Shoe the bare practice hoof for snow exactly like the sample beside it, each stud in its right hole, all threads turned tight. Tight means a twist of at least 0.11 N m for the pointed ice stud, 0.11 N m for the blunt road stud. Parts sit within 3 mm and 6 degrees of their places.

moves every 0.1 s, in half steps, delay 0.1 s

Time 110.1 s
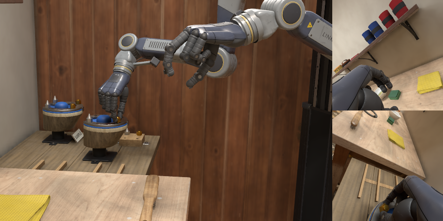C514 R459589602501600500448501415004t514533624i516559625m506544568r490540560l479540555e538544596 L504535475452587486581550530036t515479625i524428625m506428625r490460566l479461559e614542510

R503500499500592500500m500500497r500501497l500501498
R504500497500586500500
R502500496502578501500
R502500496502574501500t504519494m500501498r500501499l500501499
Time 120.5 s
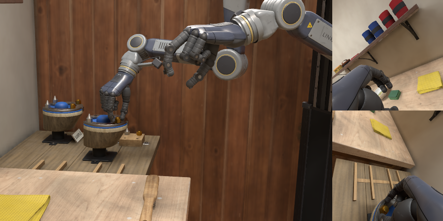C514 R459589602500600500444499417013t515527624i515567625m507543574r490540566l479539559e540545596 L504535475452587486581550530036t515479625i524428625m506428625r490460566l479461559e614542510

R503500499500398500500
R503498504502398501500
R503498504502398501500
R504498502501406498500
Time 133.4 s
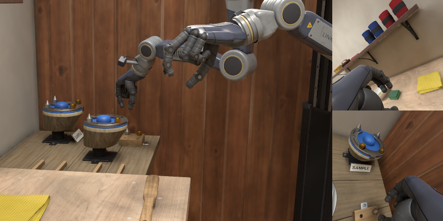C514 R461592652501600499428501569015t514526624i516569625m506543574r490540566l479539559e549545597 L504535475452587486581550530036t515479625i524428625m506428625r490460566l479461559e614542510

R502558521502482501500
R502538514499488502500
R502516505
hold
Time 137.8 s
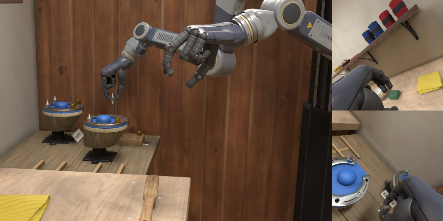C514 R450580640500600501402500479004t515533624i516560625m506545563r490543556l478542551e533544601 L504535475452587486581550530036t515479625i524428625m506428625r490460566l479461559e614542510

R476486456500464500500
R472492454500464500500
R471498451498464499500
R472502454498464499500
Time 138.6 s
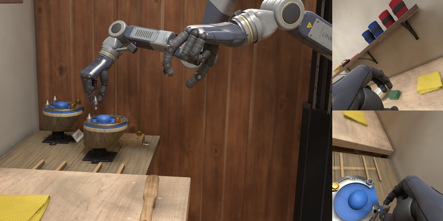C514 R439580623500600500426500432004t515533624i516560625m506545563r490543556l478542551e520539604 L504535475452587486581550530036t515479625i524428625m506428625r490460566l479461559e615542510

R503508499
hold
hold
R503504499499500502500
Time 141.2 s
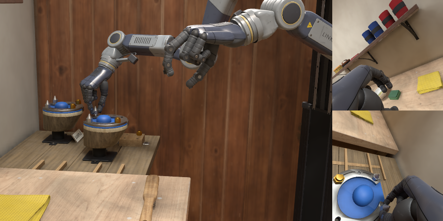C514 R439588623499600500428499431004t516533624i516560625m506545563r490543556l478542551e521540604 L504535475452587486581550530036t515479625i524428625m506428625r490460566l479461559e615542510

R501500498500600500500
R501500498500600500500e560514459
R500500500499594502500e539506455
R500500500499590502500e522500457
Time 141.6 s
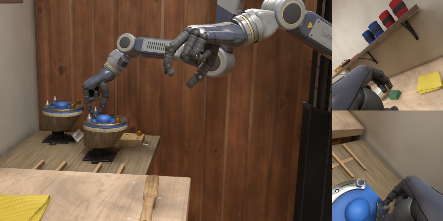C514 R439588623500600500400500493004t515533624i516560626m506545563r490543556l478542551e534544596 L504535475452587486581550530036t515479625i524428625m506428625r490460566l479461559e614542510

R500500500500588500500
R500500500500586500500
R502500501500588500500
R502500501501594498500e449480451
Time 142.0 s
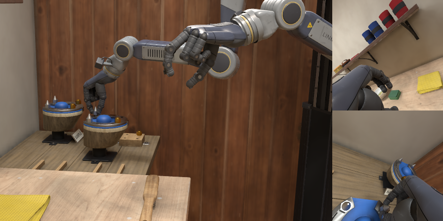C514 R438588623499600499417500556004t515533624i516560625m506545563r490543556l478542551e536543589 L504535475452587486581550530036t515479625i524428625m506428625r490460566l479461559e614542510

R501500498501602498500
R501500498501608498500
R503500499500610500500
R503500499500608500500
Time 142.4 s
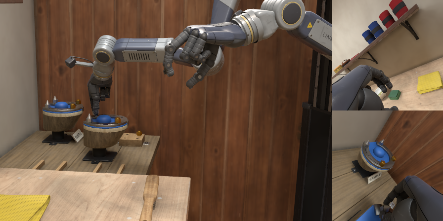C514 R438588623499600499479500598004t515534624i516560626m506545563r490543556l478542551e522537579 L504535475452587486581550530036t515479625i524428625m506428625r490460566l479461559e614542510

R503500499499608497500
R503500499499602497500
R503500499500594500500
R503498499500574500500
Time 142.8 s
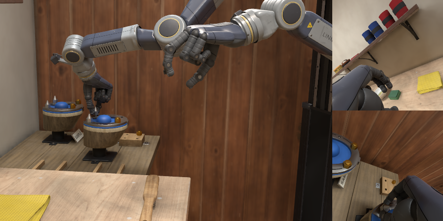C514 R438588623499600500556500583004t515534624i516560626m506545563r490543556l478542551e498522580 L504535475452587486581550530036t515479625i524428625m506428625r490460566l479461559e615542510

R503498499498538499500
R501498498
hold
Rt504517494
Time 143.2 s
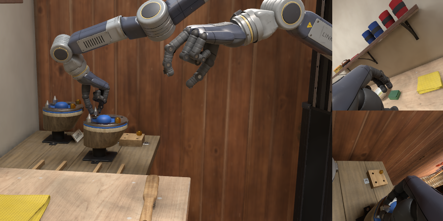C514 R438588623500600501580500560003t515534624i516560626m506545563r490543556l478542551e489514588 L504535475452587486581550530036t515479625i524428625m506428625r490460566l479461559e615542510

R501498498500498500500t502509497i501490497
R501498498500492500500t500501500i500499500
R501498498498470499500t500499500i500501500
R503498499498436499500t500497500i500502500
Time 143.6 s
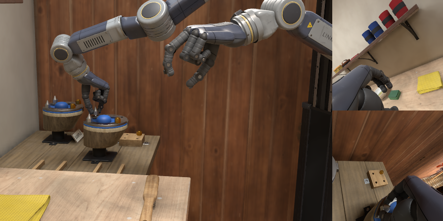C514 R438588623500600501579500562004t515534624i515561626m506545563r490543556l478542551e489514587 L504535475452587486581550530036t515479625i524428625m506428625r490460566l479461559e615542510

R504498497500412500500t500496500i500502499e588568438
R504496497502402501500t500495500i500504499m500500502r500499502l500499501
R503496499502400501500m500499505r500498504l500499504
R502496501500398500500t500498500m500497506r500496505l500499503
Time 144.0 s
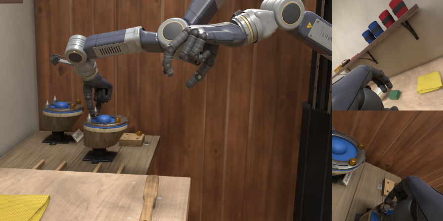C514 R438588623500600500530500595011t515530624i515566626m506545563r490543556l478541551e507528576 L504535475452587486581550530036t515479625i524428625m506428625r490460566l479461559e615542510

R502498501500398500500i499500500m500499506r500498506l501499505
R502498501500400500500i500499500m500501504r500500504
R502498501500400500500m500501504r500501503l500500503
R504498502500402500500i500499500m500500502r500500502l500500502
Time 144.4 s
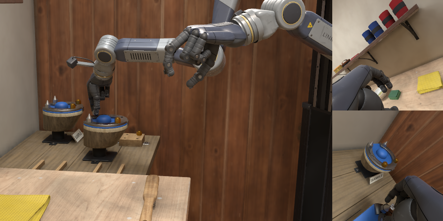C514 R438588623500600500454500589012t515528624i515567625m507543570r490540563l479540557e528540581 L504535475452587486581550530036t515479625i524428625m506428625r490460566l479461559e615542510

R503498504500404500500m500500502r500500502e540518552
R501500503499408502500m500500502e524512553
R504502502499412502500r500500501l500500501e506504546
R504502502498410499500e485500542
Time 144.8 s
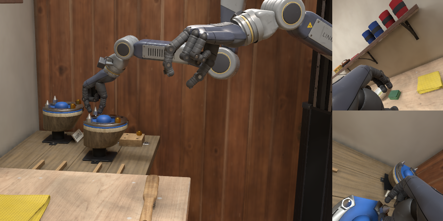C514 R438587623500600501406500535012t515528624i515567625m507543573r490540565l478540559e537544592 L504535475452587486581550530036t515479625i524428625m506428625r490460566l479461559e614542510

R504502502499408497500
R503500504498406499500l501499501e442488533
R502498501498402499500
R503498504500398500500
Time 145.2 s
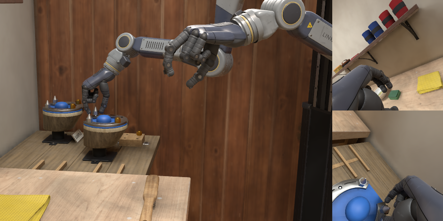C514 R438588622500600500406500466012t515528624i515567625m507543574r490540566l478539559e530543600 L504535475452587486581550530036t515479625i524428625m506428625r490460566l479461559e614542510

R503498504500398500500
R503498504500398500500
R503496504500398500500
R504496502500404500500
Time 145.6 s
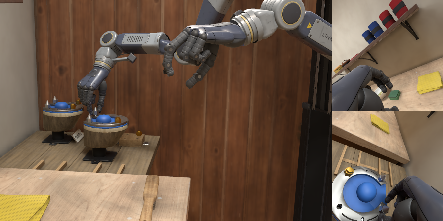C514 R438588622500600501457500410012t515528624i515567625m507543574r491540566l479539560e512535611 L504535475452587486581550530036t515479625i524428625m506428625r490460566l479461559e614542510

R504498502500410500500
R504498502500428500500
R504496500500464500500
hold
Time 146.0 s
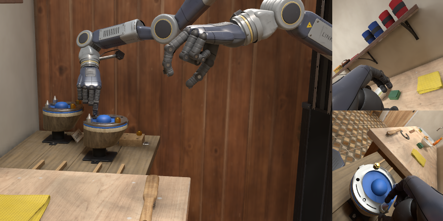C514 R438588623499600500522500402012t515528624i515567625m507543574r491540566l479539560e497520620 L504535475452587486581550530036t515479625i524428625m506428625r490460566l479461559e614542510

hold
hold
hold
R501500498500516500500t500502500i500497500
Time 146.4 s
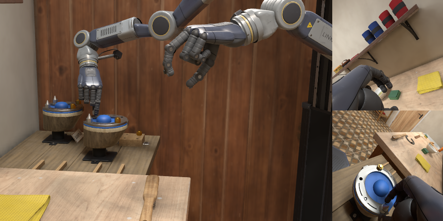C514 R439588623499600500526500403012t515528624i515567625m507543574r491540566l479539560e496519620 L504535475452587486581550530036t515479625i524428625m506428625r490460566l479461559e615542510

R501500498500530500500t500504500i500495500
R504500497500524500500i500495500
R505500498500514500500t500504500i501495500
R503500499500518500500t500503500i501495500
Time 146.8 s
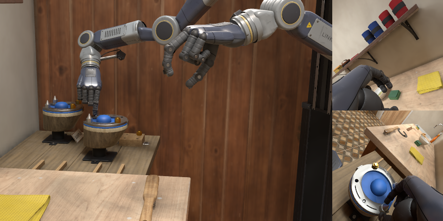C514 R438588623500600500511500401007t515531624i515563626m507543574r491540566l479539560e499523619 L504535475452587486581550530036t515479625i524428625m506428625r490460566l479461559e615542510

R503500499500530500500t500501500i500499500
R502500496499560502500t501506498i501493497m500500499l500500499
R502500496499590502500t502513496i502485495m500500497r500500497l500500497
R503500499500604500500t503520493i503481493
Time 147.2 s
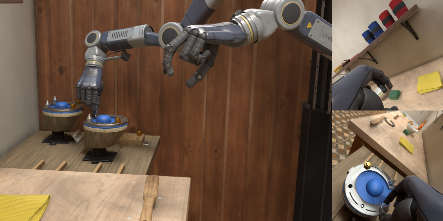C514 R438588623500600500483500401006t515531624i516560626m507543574r491540566l479539560e506530616 L504535475452587486581550530036t515479625i524428625m506428625r490460566l479461559e615542510

R504498497500606500500m500500497r500500497l501500497
R504498497500606500500t503520493i503482493m500500497r500500497l501501497
R504498497500604500500m500500497
R503498495499600502500m500500497r499500497l500500498
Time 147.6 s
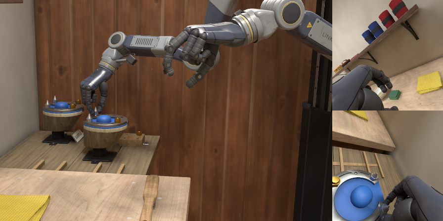C514 R438588623500600500418500443004t514532624i516559625m507544570r491540562l479539556e524541604 L504535475452587486581550530036t515479625i524428625m506428625r490460566l479461559e614542510

R503498495501594503500m500500497r499500497l500500498e557512460
R503498495502590501500e535504458
R501498494500586500500m500500497r500501498l500501498e517500462
R501498494500584500500
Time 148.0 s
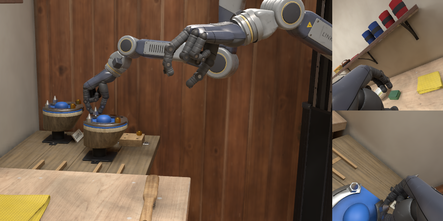C514 R438588623500600500401500513004t514533624i516559625m507544567r490540559l479540553e537544595 L504535475452587486581550530036t515479625i524428625m506428625r490460566l479461559e614542510

R501498494500586500500e485494468
R501498494500588500500t505519494m500501498r500501499l500501499
R499498493500594500500
R498498495501602498500
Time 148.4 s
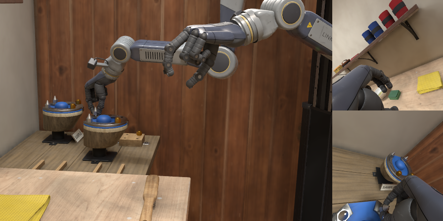C514 R439589623499600499430500571004t514533624i516559625m507544564r490541557l478541552e535543588 L504535475452587486581550530036t515479625i524428625m506428625r490460566l479461559e614542510

R498498495501604498500r500501499l500501499
R497498494500606500500
R496498495500606500500
R497498496501604498500
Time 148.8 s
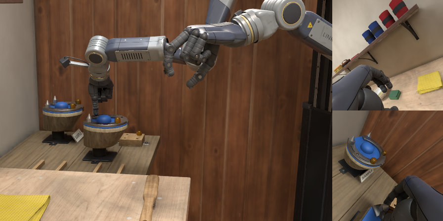C514 R439589623499600500501500600004t514533624i516560625m507545563r490542556l478542551e516535579 L504535475452587486581550530036t515479625i524428625m506428625r490460566l479461559e614542510

R496498498500600500500
R496498498500592500500
R496496498498570499500
R498496499498536499500
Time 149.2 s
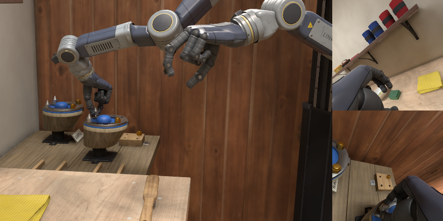C514 R439589623499600501570500572004t514534624i516560625m507545563r490542556l478542551e494519584 L504535474452587486581550530036t515479625i524428625m506428625r490460566l479461559e615542510

R498496499
hold
hold
R497496501499492502500t503510497i502489496
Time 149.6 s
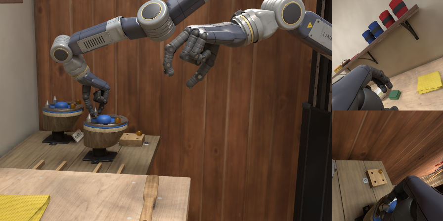C514 R439589623500600500581500559004t515534624i515560626m507545563r490542556l478542551e489514589 L504535475452587486581550530036t515479625i524428625m506428625r490460566l479461559e615542510

R497496501499480502500t500501500i500499500
R498496499500450500500t500499500i500501500
R498496499500418500500t500497500i500502500
R499496497500402500500t500496500i500503500e595572455
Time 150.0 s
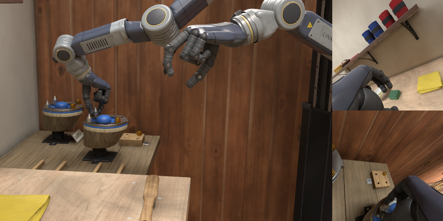C514 R438589623500600500568500573006t515533624i515562626m507545563r490542556l478542551e494519584 L504535475452587486581550530036t515479625i524428625m506428625r490460566l479461559e615542510

R501496498502400501500t500495500i500504499m500500502r500499502l500499501
R503496499502400501500t500497500m500500504r500499504l500498504
R503496499500398500500m500499504l501497504
R502498501500398500500i499500500m499499508r500499506l501499505
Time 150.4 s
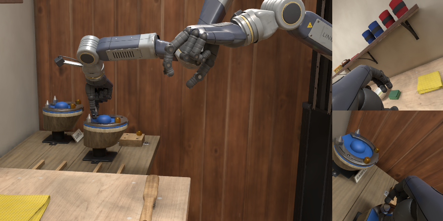C514 R438588623500600500499500600012t515528624i515566625m507545565r490541558l478541552e516535579 L504535475452587486581550530036t515479625i524428625m506428625r490460566l479461559e615542510

R502498501500400500500i500499500r500499505
R502498501500400500500r500499504l500500503
R501498503502402501500m500500502
R502500501499408502500m500500502r500500502l500500502e530510547
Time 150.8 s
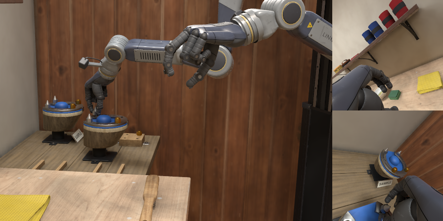C514 R438588622500600500429500571012t515528624i515567625m506543572r490540564l479540557e534543587 L504535475452587486581550530036t515479625i524428625m506428625r490460566l479461559e614542510

R502500501497412501500e511506548
R504500502500410500500e492502541
R504502502500408500500e474498538
R503500504498408499500l501499501
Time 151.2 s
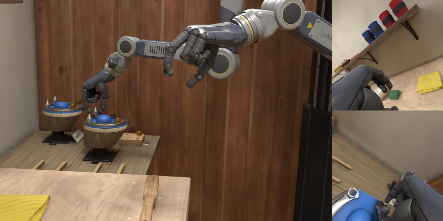C514 R438588622500600501400500508012t515528624i515567625m506543574r490540566l478540559e537544597 L504535475452587486581550530036t515479625i524428625m506428625r490460566l479461559e614542510

R503498504498404499500
R501498503500400500500
R501498503500398500500
R503498504500398500500
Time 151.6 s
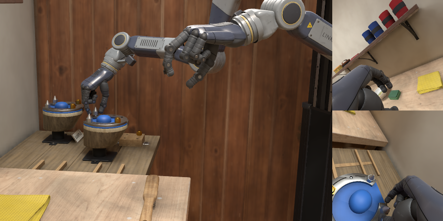C514 R438588622500600501420500440012t515528624i515567625m506543574r490540566l479539560e524541604 L504535475452587486581550530036t515479625i524428625m506428625r490460566l479461559e614542510

R503498504500398500500
R504496502500400500500
R504496502500406500500
R504498502501418498500
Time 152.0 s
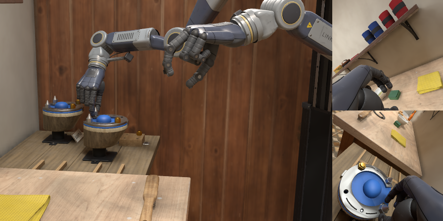C514 R438588622499600500486500401012t515528624i515567625m506543574r490540566l479539560e506530616 L504535475452587486581550530036t515479625i524428625m506428625r490460566l479461559e614542510

R503498499501450498500
R504498497500482500500
R505498498
hold
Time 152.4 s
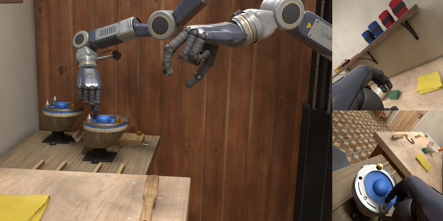C514 R438588623500600500526500403012t515528624i515567625m506543574r490540566l479539560e495518621 L504535475452587486581550530036t515479625i524428625m506428625r490460566l479461559e615542510

R505498498500502500500t500503500i500497500
R505500498500506500500t500504500i500496500
R504500500500510500500t500504500
R504498500500510500500t500504500i500496500
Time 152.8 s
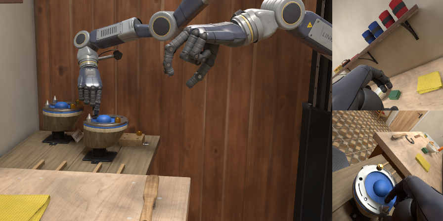C514 R439588623500600500524500403009t515530624i515565625m506543574r490540566l479539560e496520621 L504535475452587486581550530036t515479625i524428625m506428625r490460566l479461559e615542510

R503500499500508500500t500503500i500496500
R503500499500516500500t500499500i500496500
R504498497500532500500t500503499i500497499
R504500497501562503500t501511497i501490497m500500498r500500498l500500498
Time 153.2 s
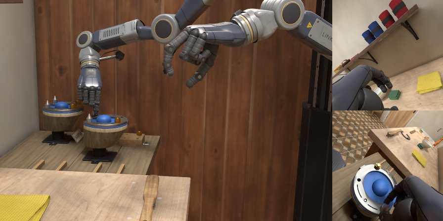C514 R439588623500600500515500401006t515532624i515562626m506543574r490540566l479539560e499522620 L504535475452587486581550530036t515479625i524428625m506428625r490460566l479461559e614542510

R501500498501592503500t503519494i503484494m500500497r500500497l500500497
R503498499500606500500t503520493i503483493m500500497l501500497
R504498497500608500500t503520493i503482493m500500497r500500497l501500497
R502498496499608502500m500500497r500500497
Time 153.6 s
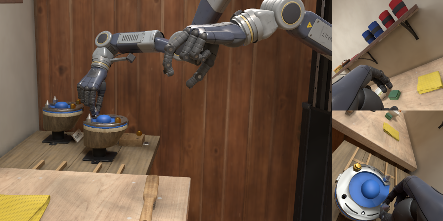C514 R439589623500600501454500411003t514533624i516560625m506543572r491540564l479539557e514536612 L504535475452587486581550530036t515479625i524428625m506428625r490460566l479461559e614542510

R502498496499608502500m500500497l500500497
R502498496499602502500m500500497r499500497
R502498496500596500500e560514461
R502498496500592500500m500500497r500501497l500501498e539506459
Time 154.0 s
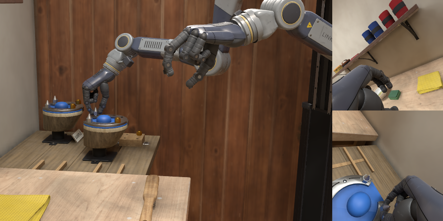C514 R439589623500600500404500472003t514534624i516560625m506544568r491540560l479539554e532544601 L504535475452587486581550530036t515479625i524428625m506428625r490460566l479461559e614542510

R502498496502588501500e524502463
R501498498502588501500m500500497r500501498e507498461
R501498498500590500500e485492452
R502498496500592500500m500501498r499501499l500501499
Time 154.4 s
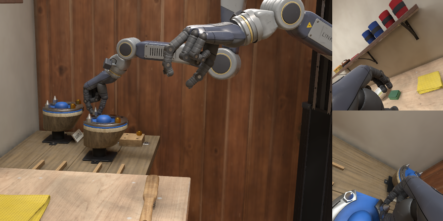C514 R439589623500600500408500540003t514534624i516560625m506544565r490541558l479540552e538544592 L504535475452587486581550530036t515479625i524428625m506428625r490460566l479461559e614542510

R502498496500600500500
R501498498500606500500
R501498498501608498500r500502499l500501499
R501498498501608498500
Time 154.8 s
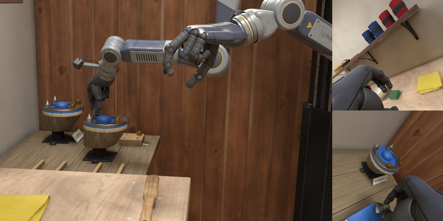C514 R439589623499600500460500592004t515534624i516560625m506545563r490541557l478541551e528540582 L504535475452587486581550530036t515479625i524428625m506428625r490460566l479461559e614542510

R501498498500608500500
R501498498498608499500
R501498498498602499500
R503498499498594499500
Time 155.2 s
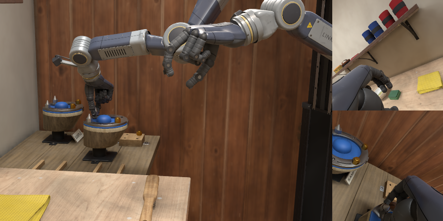C514 R439589623499600500541500591004t515534624i516560625m506545563r490543556l478542551e504526578 L504535475452587486581550530036t515479625i524428625m506428625r490460566l479461559e615542510

R503496499500570500500
R503496499500534500500
hold
R503496499
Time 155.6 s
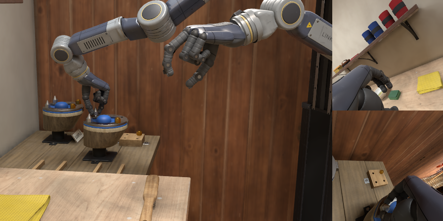C514 R439589623500600501580500560004t514534624i516560625m506545563r490543556l478542551e489514588 L504535475452587486581550530036t515479625i524428625m506428625r490460566l479461559e615542510

hold
R503496499500496500500t502510497i502490497
R503496499500490500500t499500500i500499500
R503496499499468502500t500498500i500501500
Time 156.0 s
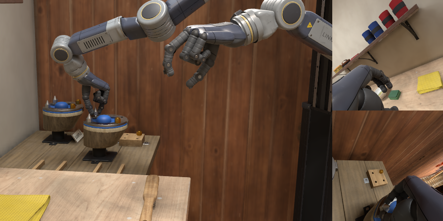C514 R439589623500600500580500561004t515534624i516560625m506545563r490543556l478542551e489514588 L504535475452587486581550530036t515479625i524428625m506428625r490460566l479461559e615542510

R503498499499432502500t500497500i500502500e564552441
R504498497500406500500t500497500i500503500
R504496497503398499500t500497500
R501496498502398501500i500502499
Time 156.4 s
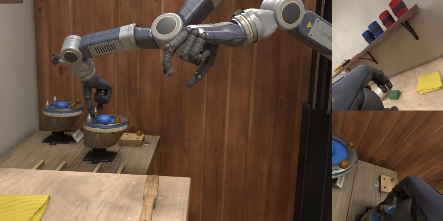C514 R439589623500600499544501590009t515531624i515564626m506545563r490543556l478542551e502525578 L504535475452587486581550530036t515479625i524428625m506428625r490460566l479461559e615542510

R502498501500400500500
R501498503500400500500i500500499
R501498503500398500500t500499500m500499502r500499502l500499501
R502500501500400500500m500499506r500498504l500499503
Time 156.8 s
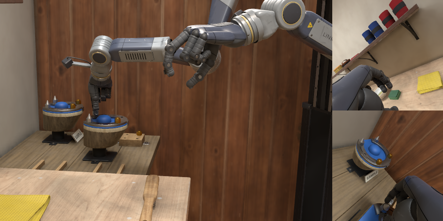C514 R439588623500600500469500595011t515529624i515566625m506545563r490543556l478542551e525538580 L504535475452587486581550530036t515479625i524428625m506428625r490460566l479461559e615542510

R503500499502402501500m500498507r500497505l501498506
R504498502502406501500i500500501m500500505r500499506e539516551
R504498502500410500500m500500502l500500502e519510550
R504502502498410499500t501499500m500500502r500501503l500500502e499504542
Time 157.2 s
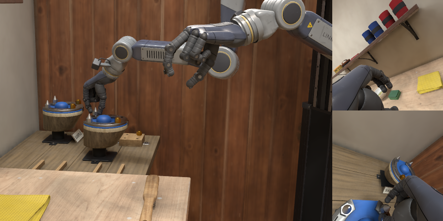C514 R438588622500600501412499548011t514528624i515566625m506543570r490540561l479539556e537544590 L504535475452587486581550530036t515479625i524428625m506428625r490460566l479461559e615542510

R504502502498410499500m500500502r500500502l501499502e480500539
R503500504498408499500m500500502r500500502l501499503
R503500504498404499500m500500502
R501498503498400499500m500500502r500500501e425478540
